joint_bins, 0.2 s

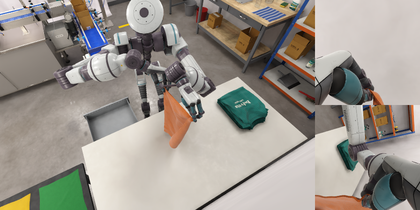R joints 129 49 -76 124 100 -54 -38, 586 10 1326, 62 19 -76, -29 96 0, 0, tips 20 47 154, 30 62 155, 7 62 154. L joints 94 16 -37 104 2 -106 43, 840 96 1359, 50 16 -85, -81 -24 -53, 0, tips 19 -50 153, 30 -65 156, 6 -58 151. Torso joints 478. Base. Camera 1244 -156 2094, -58 10 -81, 23 97 -5

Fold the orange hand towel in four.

130 124 132 117 146 117 121 1 128 128 128 128 128 128 128 128 128 127 127 128 124 127 125 130 0 128 128 128 128 128 128 128 128 128 130 128 128 128
